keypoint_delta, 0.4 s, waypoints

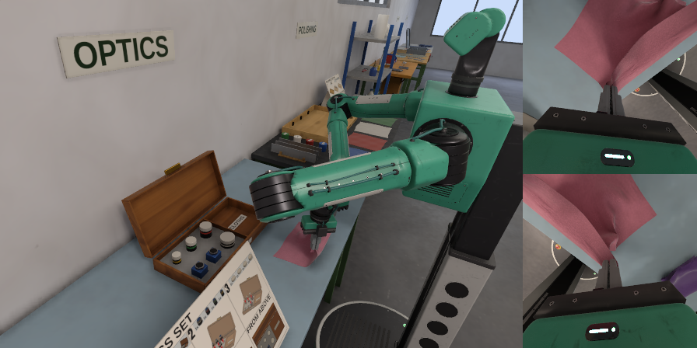R 323 745 1018, -1 100 0, -44 -1 90, 1. L 234 745 850, 0 100 1, 99 -1 15, 2. Base. Camera 829, 3 48 88, 100 -6 0

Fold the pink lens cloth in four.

R512511493498500503502500495 L513511494495500498504500499 B500500500
